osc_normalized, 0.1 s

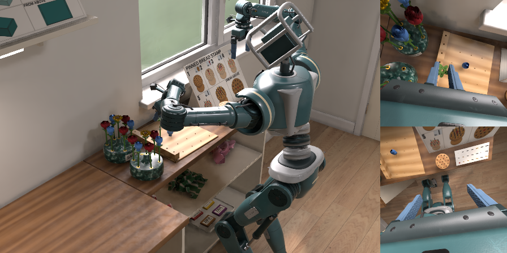R 331 -160 390, 0 0 -100, 0 -100 0, 110. L 483 251 176, 51 -3 -86, -5 -100 1, 23. Base. Camera -733 1637 1229, 52 -69 -51, -80 -61 1

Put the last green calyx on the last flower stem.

[0.000, 0.000, 0.000, 0.000, 0.000, 0.000, -1.00, -0.028, 0.018, 0.018, -0.003, -0.005, 0.023, 0.99, 0.000, 0.000, 0.000]
